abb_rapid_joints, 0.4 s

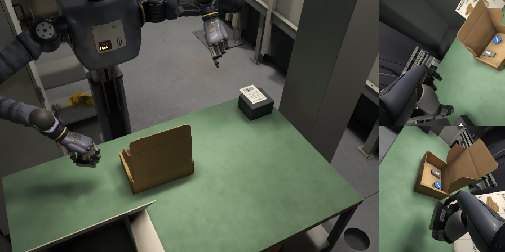R joints 49 71 -57 115 86 -53 -27, 473 -258 145, 9 -6 -99, 47 88 -1, 43, tips 12 8 124, 12 87 124, 6 45 63, -10 43 56, -22 42 51. L joints 84 70 -50 127 80 -93 27, 449 286 382, 7 20 -98, -93 37 0, 45, tips 15 -5 125, 15 -88 125, 6 -43 74, -10 -40 66, -21 -39 60. Torso joints 804. Base. Camera 1371 -330 1150, -61 34 -71, 49 87 0
T_ROB_R: MoveAbsJ [48.6,71.1,-57.1,115.0,85.8,-53.1,-27.0], vmax, fine, tool0;
T_ROB_R: g_MoveTo 42.7;
T_ROB_R: Set_thumb [12.3,8.2,124.4];
T_ROB_R: Set_index [12.3,87.1,124.4];
T_ROB_R: Set_middle [6.1,44.6,62.6];
T_ROB_R: Set_ring [-10.1,43.1,55.8];
T_ROB_R: Set_little [-22.1,41.6,50.7];
T_ROB_L: MoveAbsJ [84.2,70.0,-50.3,127.2,79.7,-93.3,27.3], vmax, fine, tool0;
T_ROB_L: g_MoveTo 45.4;
T_ROB_L: Set_thumb [14.9,-5.3,124.6];
T_ROB_L: Set_index [15.2,-88.0,125.3];
T_ROB_L: Set_middle [6.4,-43.3,74.2];
T_ROB_L: Set_ring [-9.8,-39.8,66.1];
T_ROB_L: Set_little [-21.5,-39.2,59.7];
Set_torso [804.4];
Set_base [0.0,0.0,0.0];

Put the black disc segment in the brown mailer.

T_ROB_R: MoveAbsJ [51.6,59.4,-59.0,118.6,77.3,-58.9,-18.6], vmax, fine, tool0;
T_ROB_R: g_MoveTo 28.0;
T_ROB_R: Set_thumb [15.8,54.0,112.5];
T_ROB_R: Set_index [21.4,34.6,108.2];
T_ROB_R: Set_middle [6.1,44.9,63.3];
T_ROB_R: Set_ring [-10.2,43.3,55.7];
T_ROB_R: Set_little [-21.7,41.6,50.6];
T_ROB_L: MoveAbsJ [84.2,70.1,-50.3,127.2,79.7,-93.1,27.2], vmax, fine, tool0;
T_ROB_L: g_MoveTo 45.0;
T_ROB_L: Set_thumb [14.8,-5.1,124.6];
T_ROB_L: Set_index [15.3,-87.7,125.2];
T_ROB_L: Set_middle [6.4,-43.5,74.2];
T_ROB_L: Set_ring [-9.8,-39.9,66.1];
T_ROB_L: Set_little [-21.1,-39.3,59.8];
